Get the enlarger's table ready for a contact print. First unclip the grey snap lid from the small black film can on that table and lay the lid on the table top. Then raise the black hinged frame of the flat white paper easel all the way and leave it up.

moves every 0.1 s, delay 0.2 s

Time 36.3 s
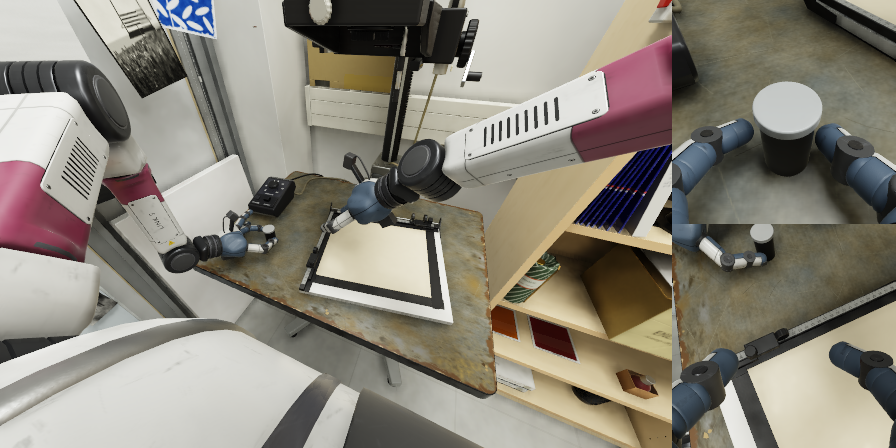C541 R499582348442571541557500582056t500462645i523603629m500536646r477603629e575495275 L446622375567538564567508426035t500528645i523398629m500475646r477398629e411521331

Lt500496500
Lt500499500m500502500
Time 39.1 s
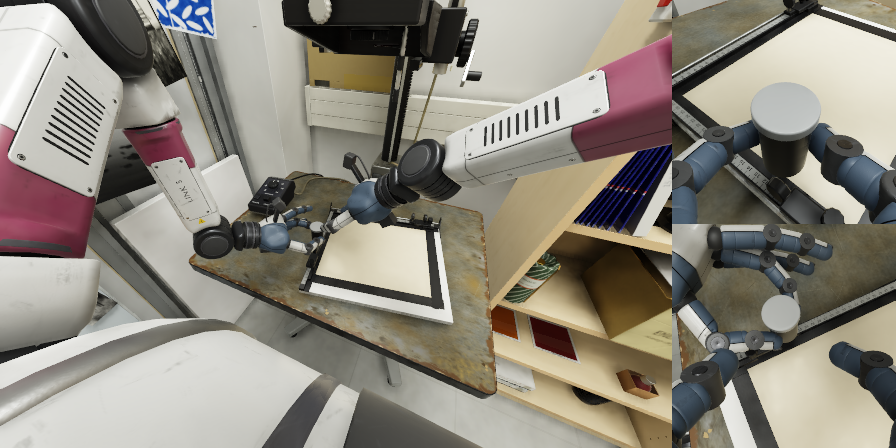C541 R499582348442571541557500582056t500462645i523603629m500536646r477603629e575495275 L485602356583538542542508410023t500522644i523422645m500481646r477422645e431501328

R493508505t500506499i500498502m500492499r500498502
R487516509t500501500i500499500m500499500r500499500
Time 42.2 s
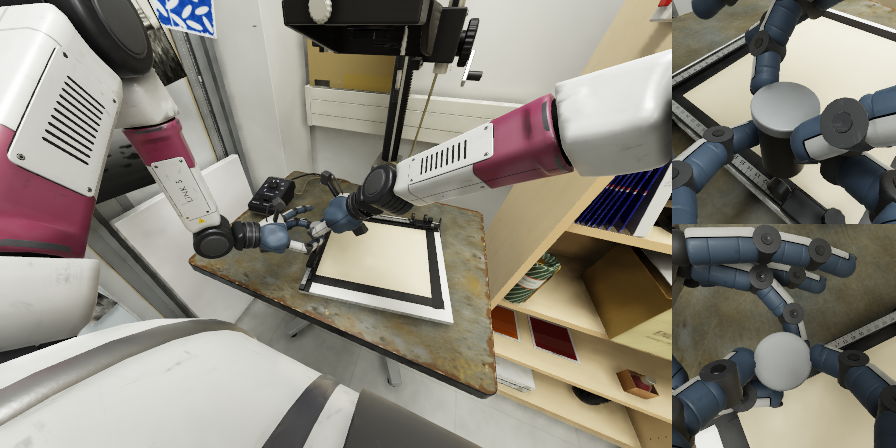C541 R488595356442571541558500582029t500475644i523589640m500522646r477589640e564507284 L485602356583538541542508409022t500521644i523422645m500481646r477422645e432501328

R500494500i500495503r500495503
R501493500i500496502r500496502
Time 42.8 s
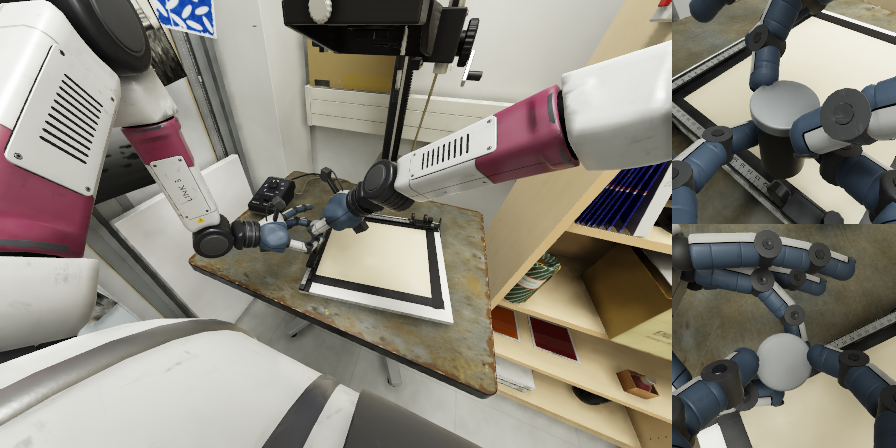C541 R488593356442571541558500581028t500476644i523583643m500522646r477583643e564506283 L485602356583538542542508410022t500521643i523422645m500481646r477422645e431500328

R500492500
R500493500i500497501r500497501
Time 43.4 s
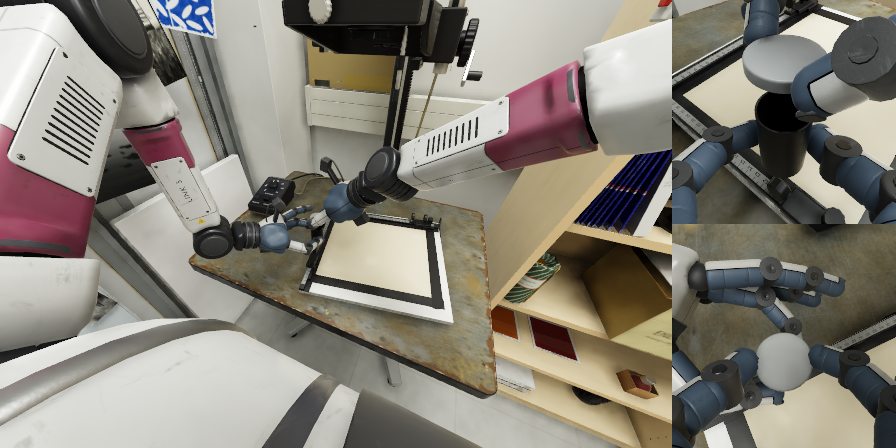C541 R488588356442571541558500581028t500476644i523578645m500522646r477578645e564502281 L485602356583538542542508410022t500521643i523422645m500481646r477422645e431501328

R502501498t500532485m500454471 L499500500t500469484i500501500m500546469r500501500
R508504492499501499500t500527488i500499501m500459477r500499501 L495502502t500472487m500543474
R516509486499503499500t500524491m500463482 L491504504500499500500t500474489m500540477
R523513479498505498500t500522492m500467484 L486505505500498500500t500476490m500538479
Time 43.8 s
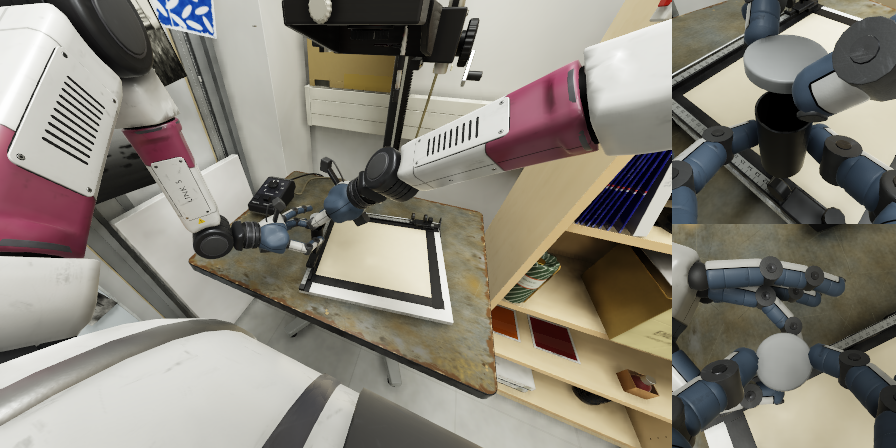C541 R488588356442571541558500581028t500476644i523578645m500522646r477578645e564502281 L485602356583538542542508410022t500521643i523422645m500481646r477422645e431501328

R529516473497507498500t500520493m500469486 L482504506500497500500t500477490m500536480
R532516469496508497500t500519494m500470487 L479503506500496500500t500478491m500535482
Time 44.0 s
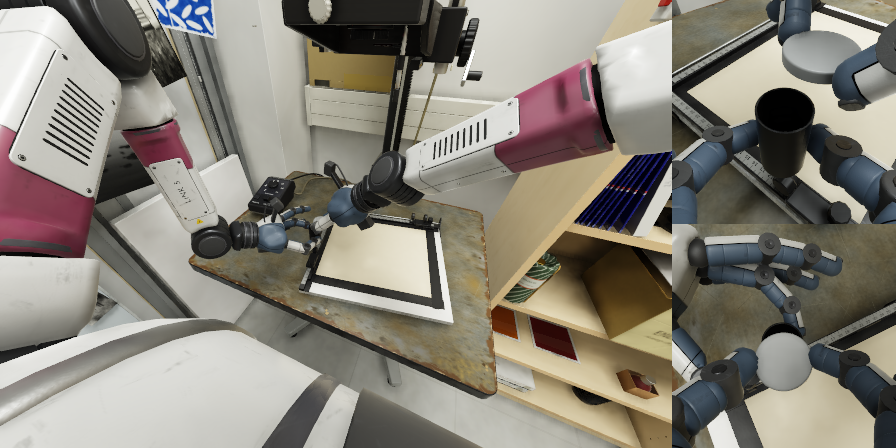C541 R491590353444572542560500580029t500476644i523578645m500522646r477578645e566501280 L483603357582538542542508410022t500521644i523423645m500481646r477423645e430502329

R534517466496509496500t500518494m500472488 L478503505500496500500m500533483
R536517465496510496500t500517494m500473489 L477503506500495500500t500479492m500532484
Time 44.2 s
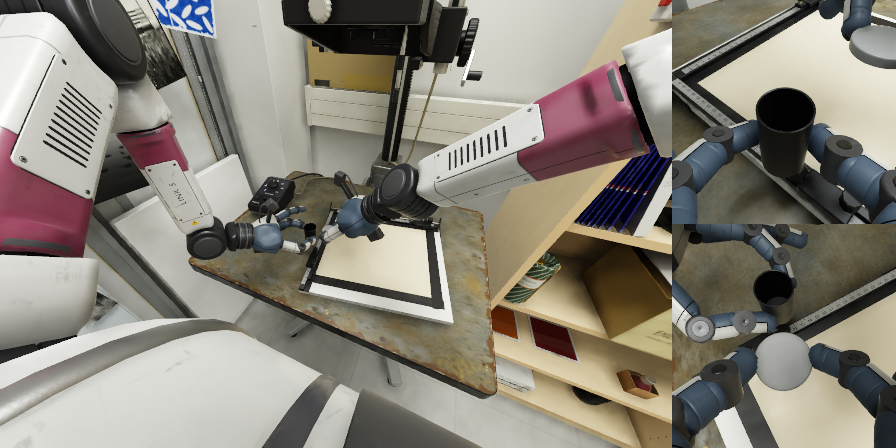C541 R497593347447573543564501577029t500475644i523577646m500522646r477577646e569498278 L479604358582538544544508411023t500521644i523423645m500481646r477423645e428503329

R536517465495511496500m500475490 L477503507500495500500
R537517466495511496500t500516495 L478503508500495500500t500480492m500531485
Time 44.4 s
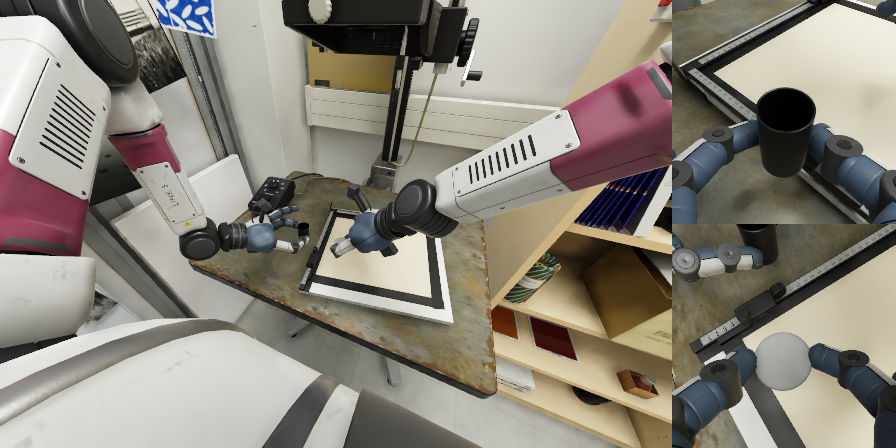C541 R505597340452576544569501573029t500475645i523577646m500522646r477577646e571495275 L475605359580538546547508412023t500522644i523423645m500481646r477423645e425503328

R537517466495512495500m500476490 L477504509500495500500e492504500
R537516467494512495500m500476491 L477505509500495500500
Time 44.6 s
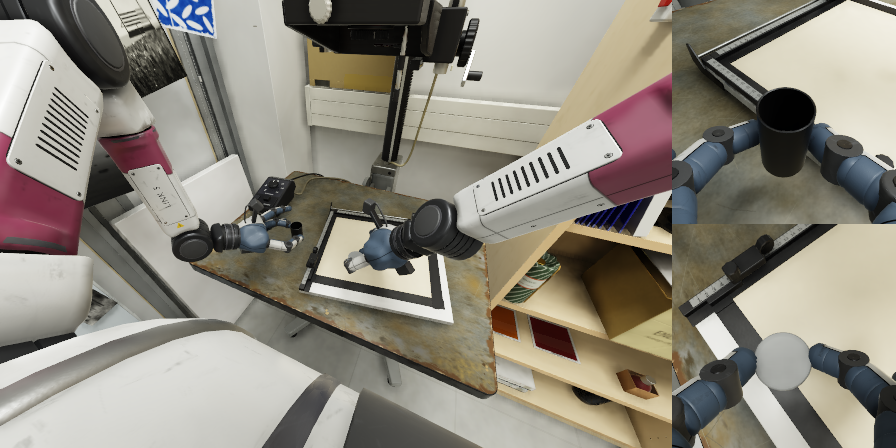C541 R513600333457578546574502567029t500475644i523577646m500522646r477577646e573492273 L470605361579538549550508414023t500522644i523423645m500481646r477423645e422504328

R537516467494512495500 L477506511500495500500m500530485
R537517468495513496500 L478508512500495500500
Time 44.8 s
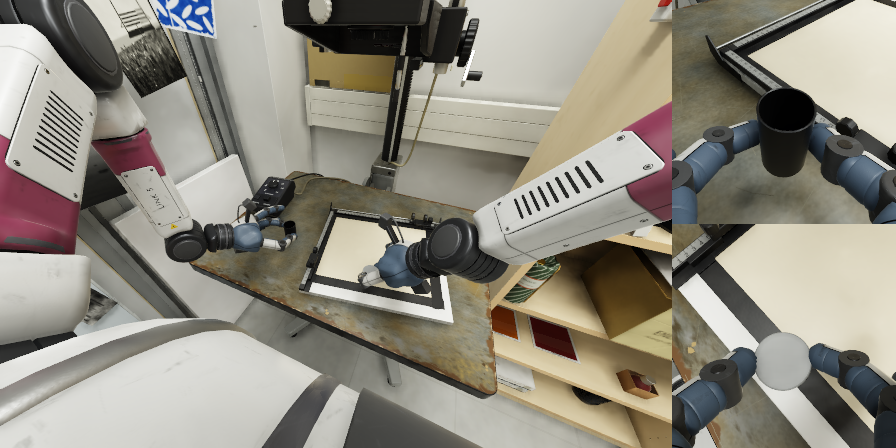C541 R521604326464581546580501560029t500475645i523577646m500522646r477577646e574490271 L465606363577538552553508415023t500522644i523423645m500481646r477423645e421505328

R536517469495513496500t500515495m500477491e500497497 L478510513500494500500
R534517471495512495500e498499499 L479512513500494500500
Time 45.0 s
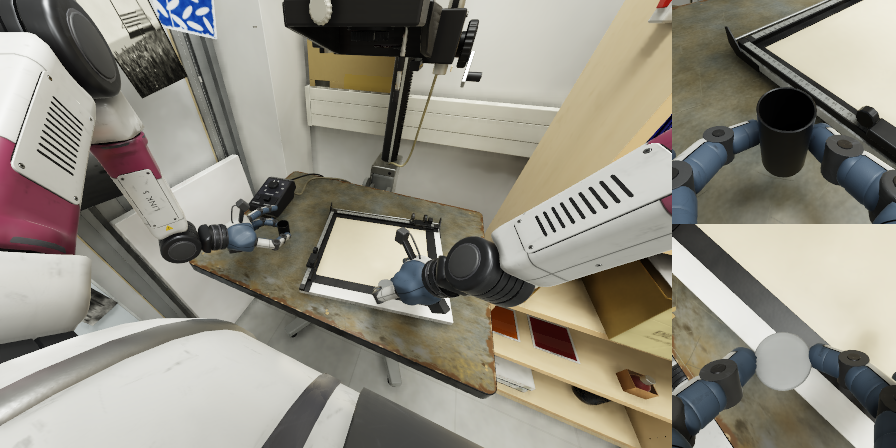C541 R529608319470584546585501553030t500475645i523577646m500522646r477577646e575488269 L460608365575538554556508417023t500522644i523423645m500481646r477423645e419506328

R530517475495511495500m500478492e498501502 L481514513500495501500
R526517479495510496500 L485515513501496501500
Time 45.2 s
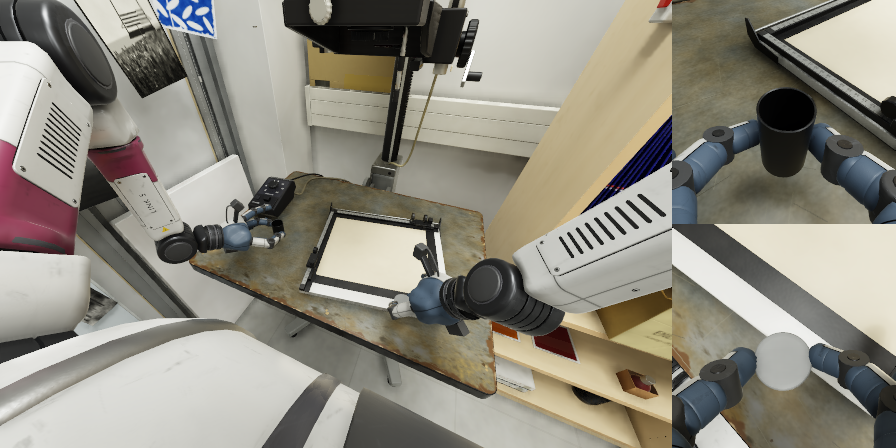C541 R537611312477586546590501544030t500475645i523577646m500522646r477577646e576488269 L455610368573538557559508420023t500522644i523423645m500481646r477423645e416508328

R523517483495509497500 L488515511500496500500
R517516487496508497500 L490516509500496500500
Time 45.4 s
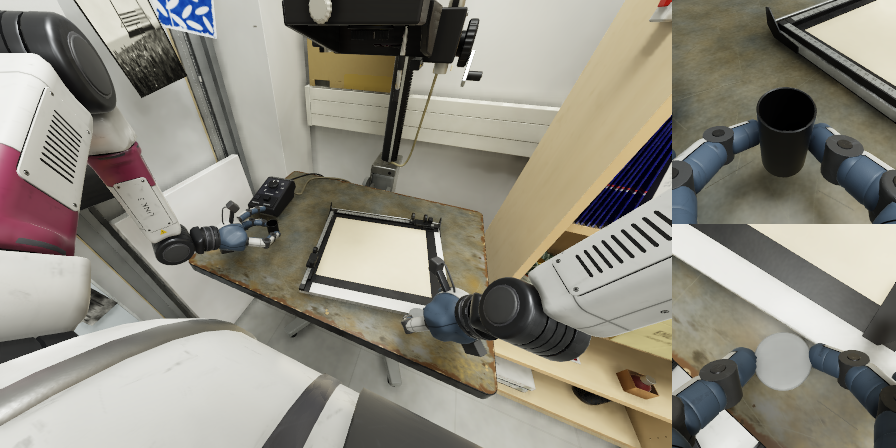C541 R544614306484588545593499537030t500475645i523577646m500522646r477577646e577488269 L451612370571538560562508422023t500522644i523423645m500481646r477423645e414511329

R511515491497506497500 L492516507500497500500
R507514495498505498500 L495514504500498500500
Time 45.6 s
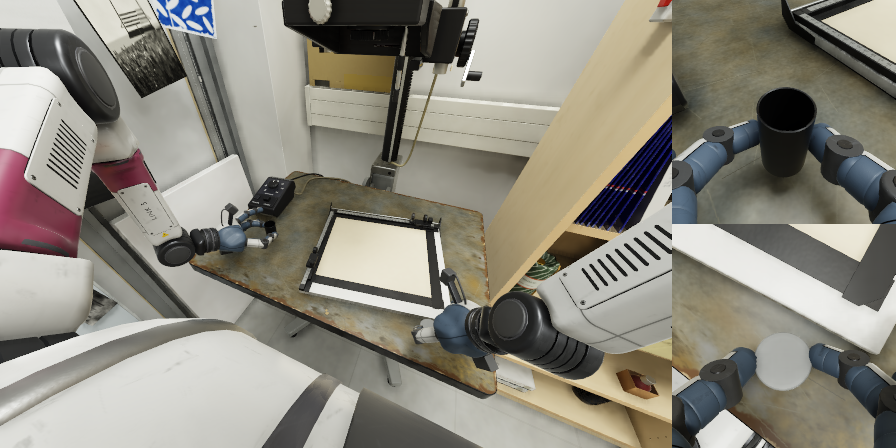C541 R549618302488590542595498531030t500475645i523577646m500522646r477577646e577490270 L448616373569538562564508424023t500522644i523423645m500481646r477423645e413515329

R503511498499503498500 L498511501500498500500
R501506499t500514496 L500506500
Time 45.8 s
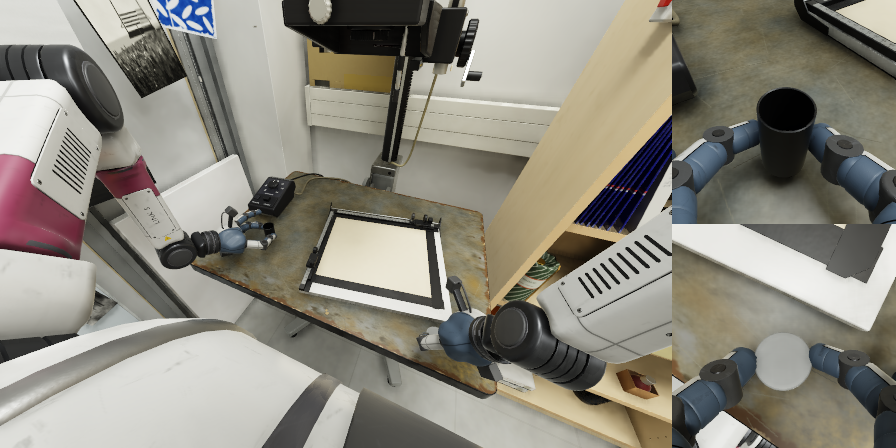C541 R552622300492591541597497526030t500475645i523577646m500522646r477577646e577492272 L447619375568538563566508425023t500522644i523423645m500481646r477423645e412518330

hold
hold
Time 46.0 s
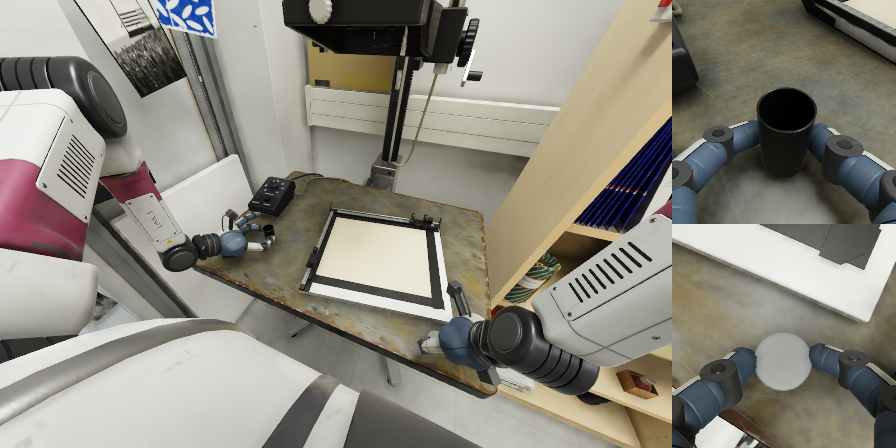C541 R552624300494591540597496524030t500475645i523577646m500522646r477577646e576494273 L446622375567538564567508426023t500522644i523423645m500481646r477423645e411520331

hold
R500500500
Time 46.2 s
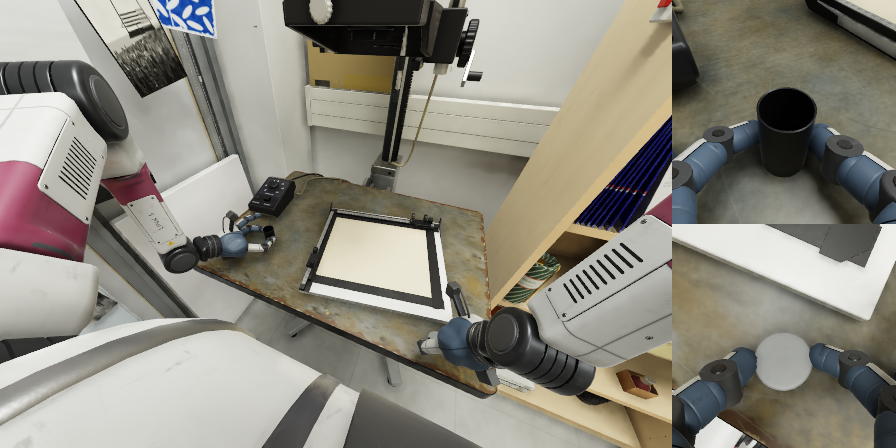C541 R553624300495591540597495523030t500475644i523577646m500522646r477578645e575494274 L446622375567538565567508426023t500522644i523423645m500481646r477423645e411521331

hold
hold
hold
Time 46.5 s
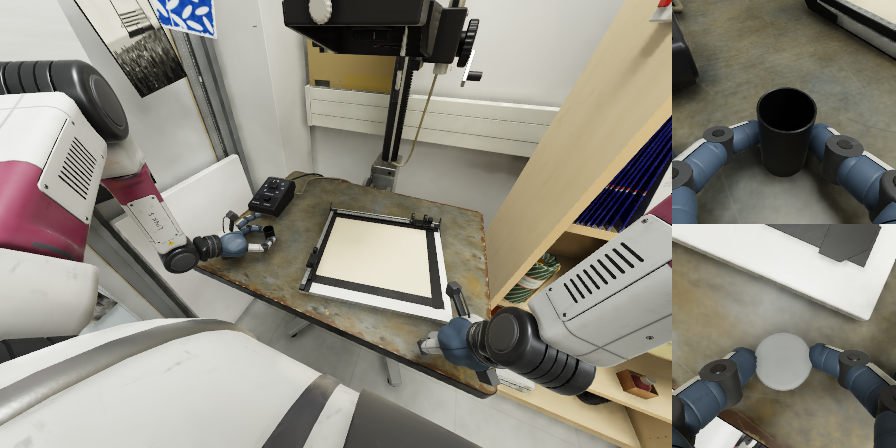C541 R553624300495591540597495523030t500475645i523577646m500522646r477578645e575494274 L446622375567538564567508426023t500522644i523423645m500481646r477423645e411521331

hold
Rt500508498m500488496 Lt500489497m500517494
Rt500501500m500499500 Lt500499500m500502500
Rt500499500m500501500 Lt500501500m500499500
Rt500497500m500502500 Lt500502500m500498500
Rt500496500m500502500 Lt500503499m500498499
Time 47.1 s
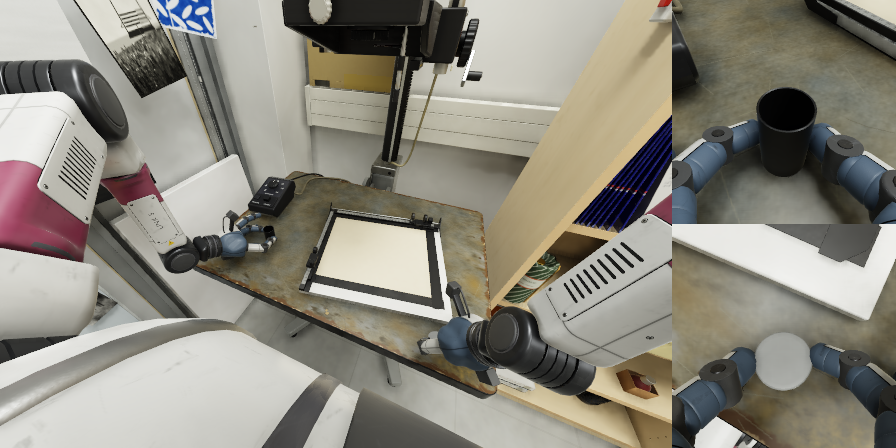C541 R553624300495591540597495523031t500474645i523577646m500523647r477578645e575494274 L446622375567538564567508426025t500523645i523423645m500480647r477423645e411521331

Rt500495500m500503500 Lt500505500i500494497m500495500r500494497
Lt500506500i500485492m500495500r500485492
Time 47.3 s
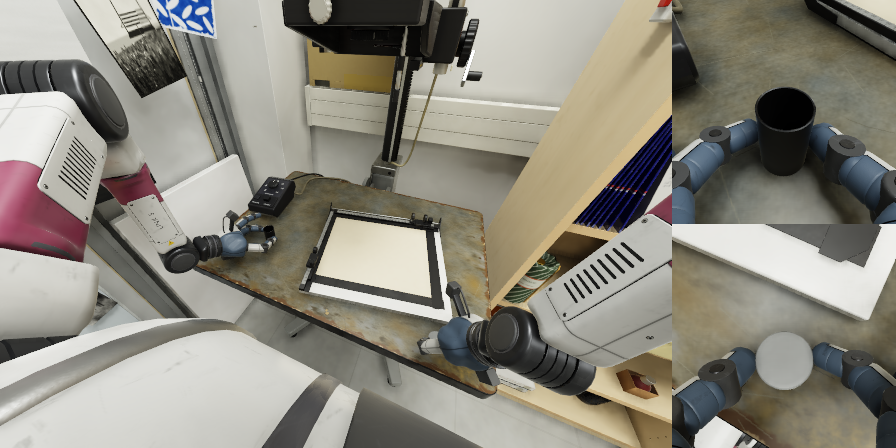C541 R553624300495591540597495523034t500474645i523577646m500525647r477578645e575494274 L446622375567538564567508426028t500524645i523423645m500478647r477423645e411521331

Rt500496500 Lt500503500i500483491r500483491
Li500487492r500487492
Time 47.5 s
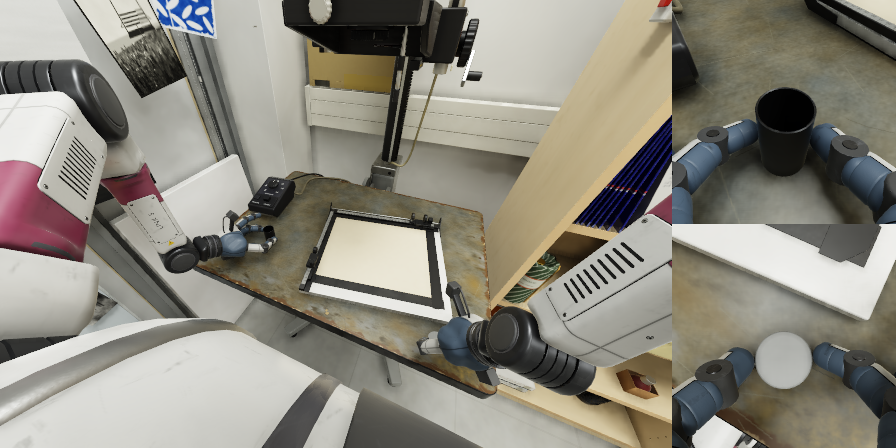C541 R553624300495591540597495523037t500472645i523577646m500526647r477578645e575494274 L446622375567538564567508426032t500526644i523422644m500476646r477422644e411521331

Rt500497500 Li500489492r500489492
R500497500t500494500i500510495m500504500r500506497 L498499498500501500500t500505500i500492493m500495500r500492493
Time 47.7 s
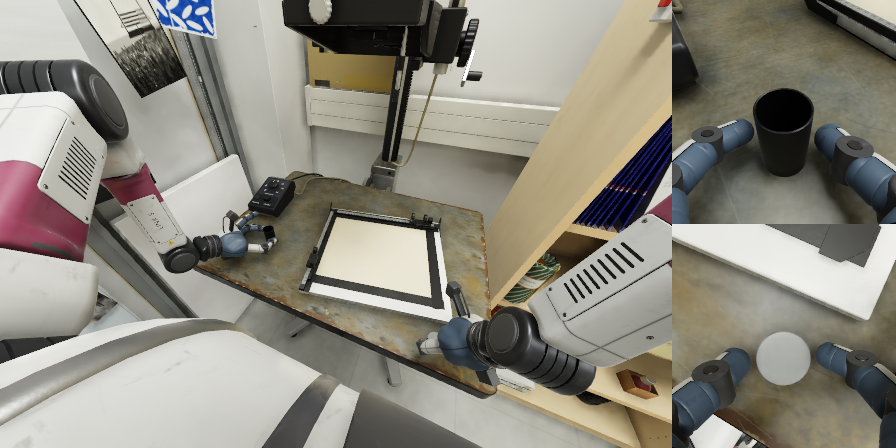C541 R553624300495591540597495523040t500470645i523577646m500528647r477578645e575494274 L446622375567538564567508426038t500529645i523410639m500473647r477410639e411521331

R500491498500501501500t500494500i500514492r500518490 L495498494499501501500
R500482496499501501500t500498500i500515491r500516491 L492496487497502502500i500496497r500496497
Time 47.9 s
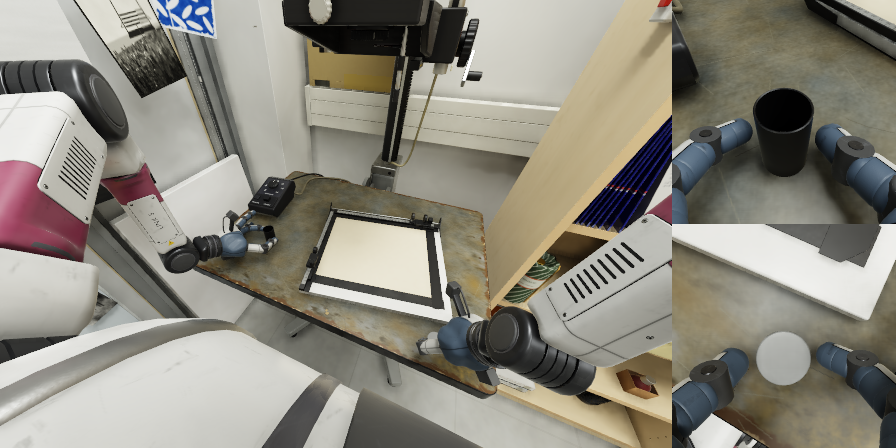C541 R553624300495591540597495523042t500469645i523577646m500528647r477578645e575494274 L446622375567538564567508426038t500529645i523404635m500473647r477404635e411521331

R501474495498500501500t500501500i500513491r500513491 L491494477494505504500
R502471494497500502500i500512491r500508494 L495491468492507506500
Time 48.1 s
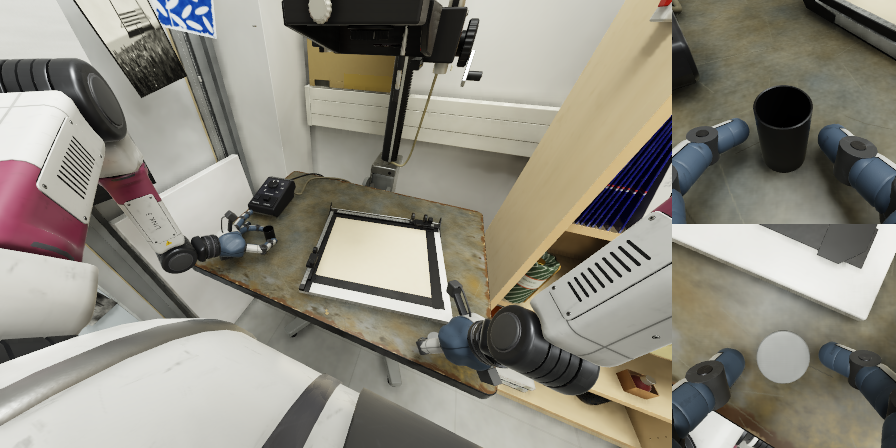C541 R553622299494591540597496523047t500465645i523585642m500530647r477584643e575492272 L445622374567538564566508426044t500531645i523400631m500470647r477400631e411520330

R502474492496500503500i500509493r500508493 L504489459491509508500
R503479492496500503500i500506495r500506495 L515489454491511508500t500496500m500505500e528472498
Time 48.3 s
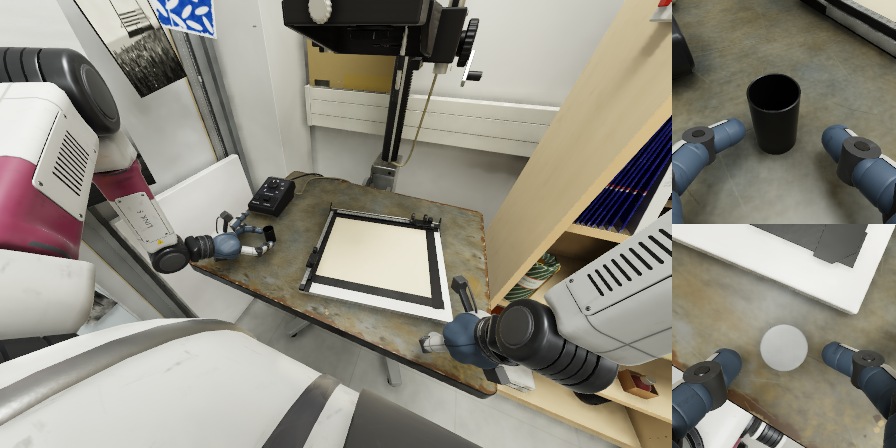C541 R553617298494592539597497523049t500465645i523593637m500531647r477594637e574486268 L443621369568543560564507423047t500533644i523397629m500468647r477397629e411517329

R503485493496501503500r500503497 L523490454491511508500
R503490494495501503500r500504496 L528491457491511508500m500505500
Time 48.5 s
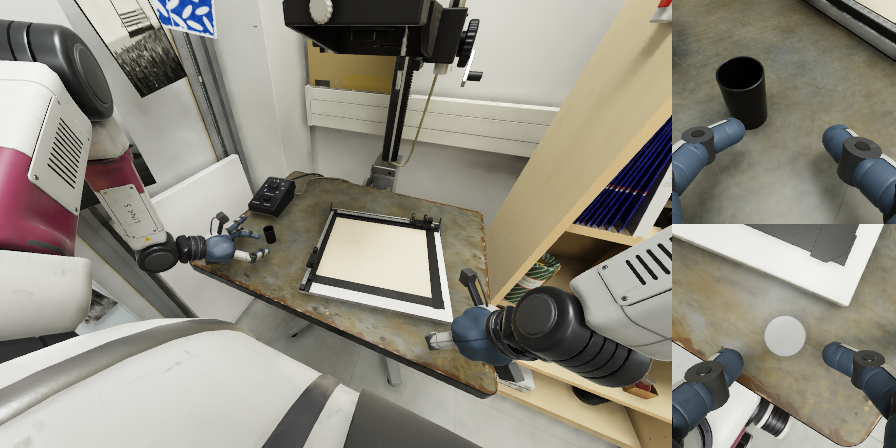C541 R553611297492593537597499523048t500466645i523599632m500532647r477599632e575481262 L444618361569550553559505419047t500533644i523397629m500468647r477397629e414510328

R502492495496500503500i500501499 L532492459493511507500t500496500m500505500
R502493495496500503500 L534494462494511506500t500496500m500505500
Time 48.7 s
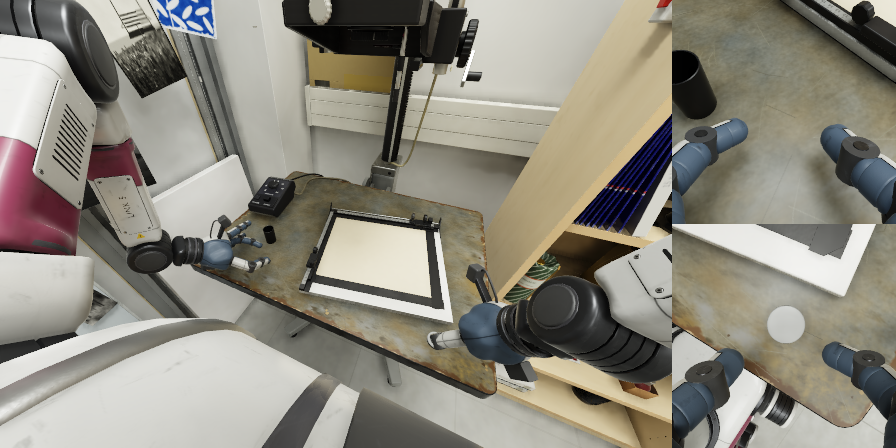C541 R554608295490593534597502522048t500466645i523602630m500532647r477599632e575477258 L448617351569557544552503415042t500531645i523397629m500471647r477397629e421505328

R502494494497500502500 L533496467495509505500t500496500e533485497
R502495495497500502500 L531498473496508505500t500498500m500504499e533490497
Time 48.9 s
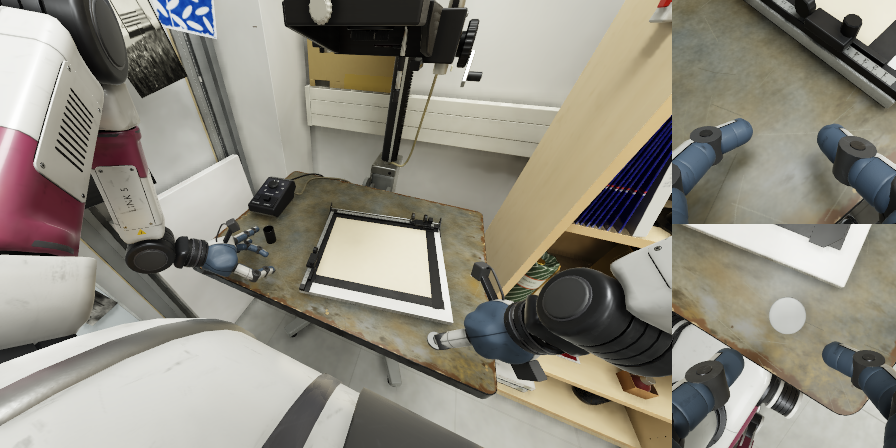C541 R554606294488594531597505522048t500466645i523602629m500532647r477599632e575476255 L455615342569563536545501411038t500530645i523397629m500473647r477397629e428500327

R502494495497500502500 L528500479497508505500t500489497i500502502m500518494r500502502e531493497
R502492495497501502500 L524502487497507504500t500498500i500501500m500504499r500501500
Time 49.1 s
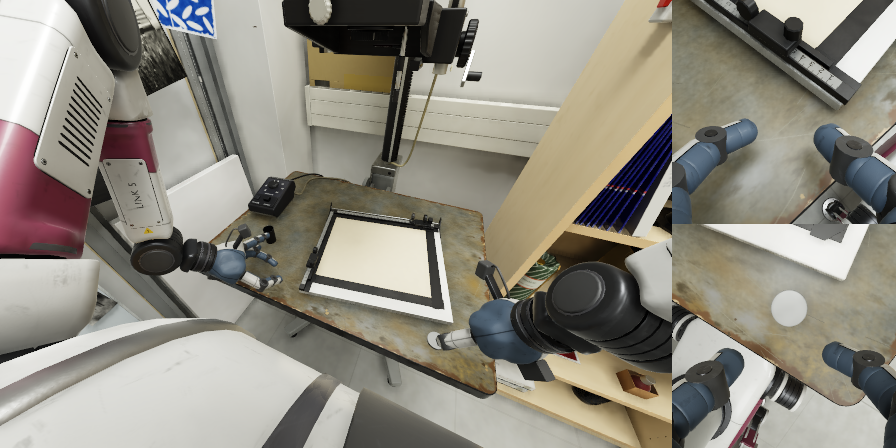C541 R554605293487595529597507522048t500466645i523602629m500532647r477599632e576474253 L462614335568567529539500408033t500527644i523397629m500476647r477397629e434497326

R502490495 L519506494498506503500t500490498i500502502m500512496r500502502
R501491496499500501500 L512507500499505502500t500503502i500498498m500490503r500498498
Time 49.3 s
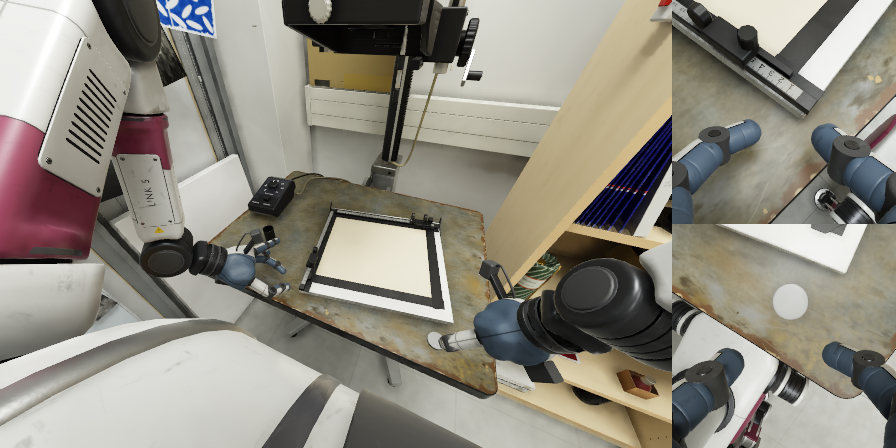C541 R555603291485595527597509521048t500466645i523602629m500532647r477599632e576473251 L468614330567570524534499406026t500525644i523398629m500481645r477398629e441495326

L505504501
Li500497497m500490503r500497497
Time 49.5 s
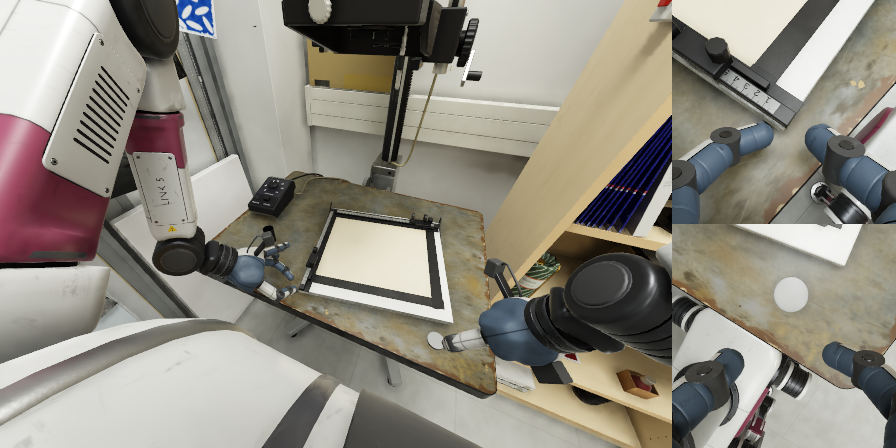C541 R555601290484595526597510520048t500466645i523602629m500532647r477599632e576472249 L472615328566572520530498405018t500522644i523400632m500486644r477400632e446495326

R500500500 Li500497497
Lt500501500r500497497
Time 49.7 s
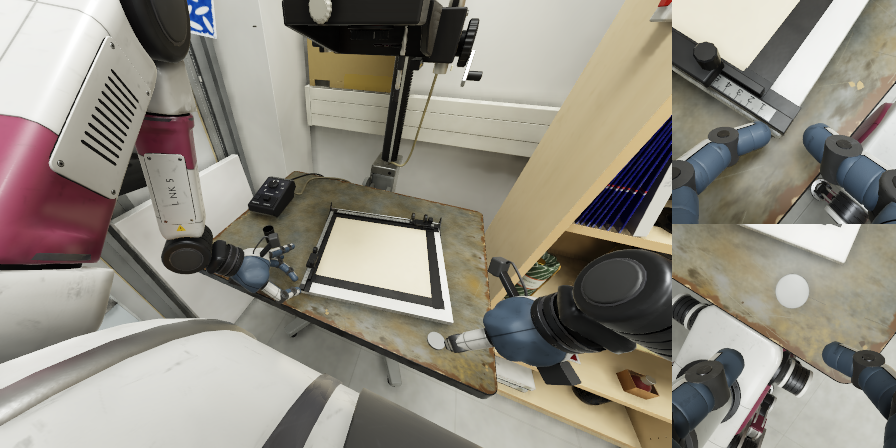C541 R555600290484595525597511521048t500466645i523602629m500532647r477599632e576471247 L473616328566573518528498404023t500522644i523399631m500481645r477399631e447495326

L501504502
L502512504
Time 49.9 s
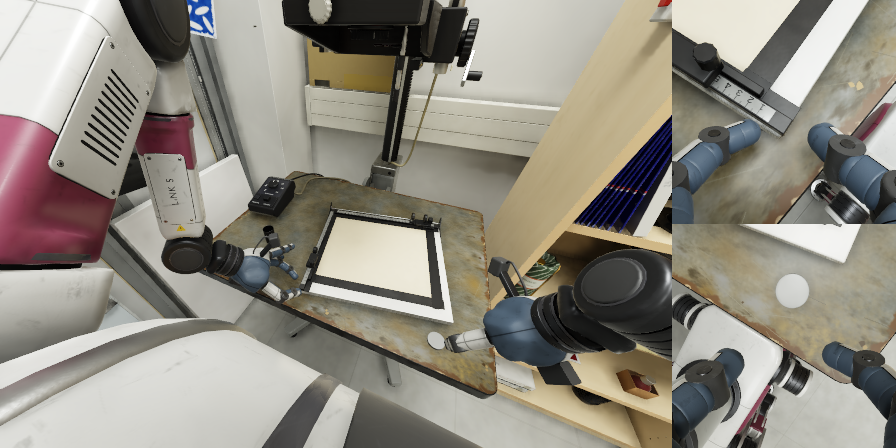C541 R555600290484595525597511521048t500466645i523602629m500532647r477599632e576471247 L473616328566573518528498404029t500524645i523400631m500478646r477400632e447495326

L502516506
L501514507
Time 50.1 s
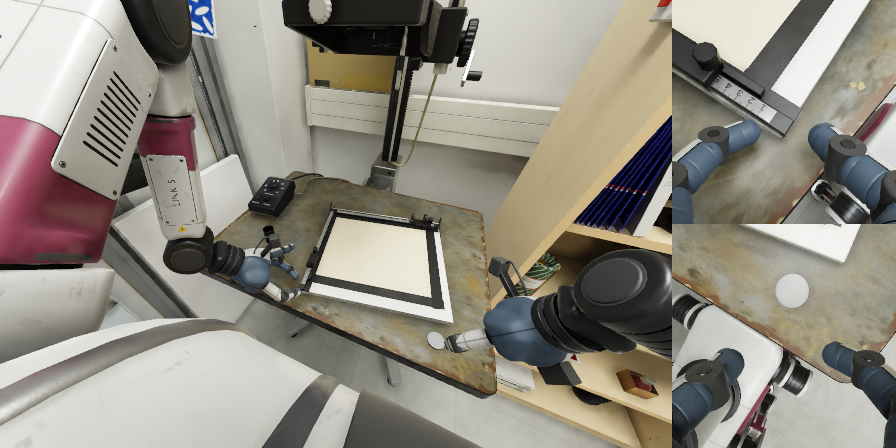C541 R555600290484595525597511521048t500466645i523602629m500532647r477599632e576471247 L474617329566573518528498404029t500524645i523400631m500478646r477400631e447496326

L502509507
L503503509
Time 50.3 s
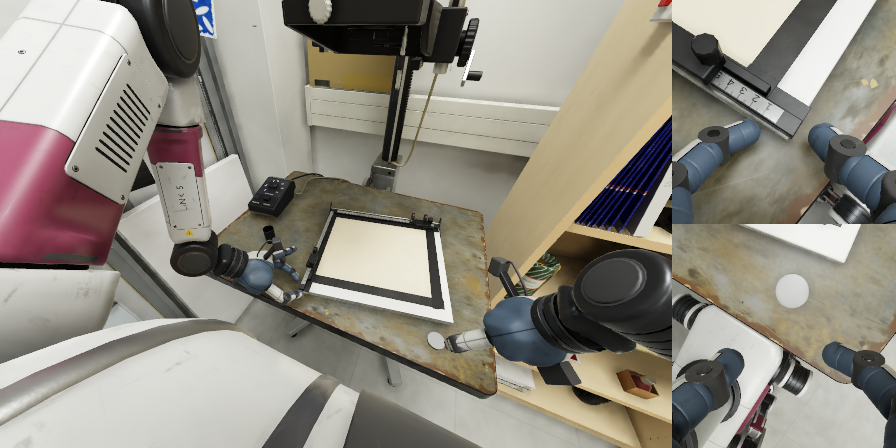C541 R555600290484595525597511521048t500466645i523602629m500532647r477599632e576471247 L474621330566573518528498404029t500524645i523400631m500478646r477400631e447499328

L502498510
L501492507502501499500
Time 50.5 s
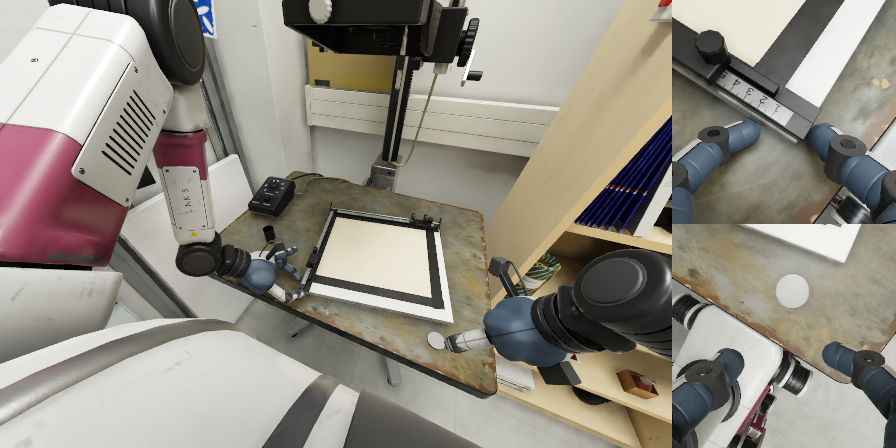C541 R555600290484595525597511521048t500466645i523602629m500532647r477599632e576471247 L475622332566573518528498404029t500525645i523400631m500478646r477400631e447501330

L502487506504501498500
L502482505505501497500t500494499
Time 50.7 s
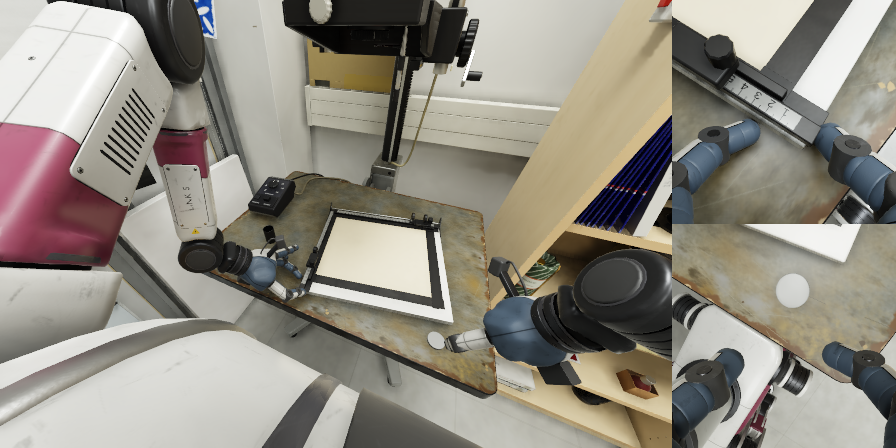C541 R555600290484595525597511521048t500466645i523602629m500532647r477599632e576471248 L475622333566573517527498404033t500529646i523400631m500478646r477400631e448501330

L503477505506501496500t500492499
L503473505508501495500t500491498
